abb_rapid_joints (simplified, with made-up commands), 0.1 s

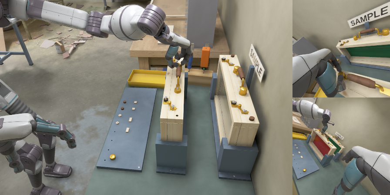R joints 74 99 -54 111 118 -34 -29, 620 -517 346, 25 15 -96, 84 46 29, 119, tips 21 -14 152, 30 130 154, 6 130 155. L joints 93 10 -55 68 19 -104 78, 930 38 272, 1 -1 -100, -73 -68 0, 3, tips 24 -42 133, 27 -75 134, 8 -54 93. Torso joints 472. Base. Camera 952 -830 783, -16 77 -62, 99 15 -6
T_ROB_R: MoveAbsJ [73.7,98.9,-53.9,110.7,117.8,-33.7,-29.0], v10, fine, tool0;
T_ROB_R: g_MoveTo 119.0;
T_ROB_R: Set_thumb [21.3,-13.6,151.9];
T_ROB_R: Set_index [29.9,129.6,153.6];
T_ROB_R: Set_middle [5.7,130.3,154.5];
T_ROB_L: MoveAbsJ [93.0,9.9,-54.9,68.3,19.5,-104.0,78.2], v10, fine, tool0;
T_ROB_L: g_MoveTo 2.7;
T_ROB_L: Set_thumb [24.1,-41.7,132.7];
T_ROB_L: Set_index [26.6,-75.4,134.4];
T_ROB_L: Set_middle [8.5,-54.1,92.6];
Set_torso [471.7];
Set_base [0.0,0.0,0.0];

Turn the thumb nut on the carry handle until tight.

T_ROB_R: MoveAbsJ [73.6,98.7,-53.8,110.4,117.7,-33.9,-29.0], v20, fine, tool0;
T_ROB_R: Set_thumb [21.2,-13.5,151.9];
T_ROB_L: MoveAbsJ [91.2,15.5,-54.5,74.4,26.9,-91.1,57.8], v300, fine, tool0;
T_ROB_L: g_MoveTo 2.5;
T_ROB_L: Set_thumb [23.9,-41.7,133.0];
T_ROB_L: Set_index [26.1,-75.8,135.8];
T_ROB_L: Set_middle [8.4,-54.9,92.7];
Set_base [0.0,0.1,0.0];
